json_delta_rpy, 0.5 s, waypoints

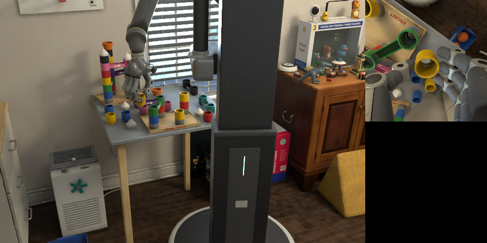R 266 409 905, 0 1 -100, -75 66 0, 42, tips 0 -33 176, 30 28 177, 0 33 179, -30 27 178. Base. Camera -1356 247 1526, 91 -2 -42, -2 -100 -1

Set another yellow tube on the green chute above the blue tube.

{"arm": {"position": {"x": 11.8, "y": -55.6, "z": 6.7}, "rotation": {"roll": -0.2, "pitch": 0.2, "yaw": 0.0}, "grip": 0.18, "thumb": {"thumb_x": 0.0, "thumb_y": 0.8, "thumb_z": 0.1}, "index": {"index_x": 0.0, "index_y": 1.6, "index_z": 0.4}, "middle": {"middle_x": 0.0, "middle_y": -4.1, "middle_z": -1.0}, "ring": {"ring_x": 0.0, "ring_y": 1.8, "ring_z": 0.4}}}
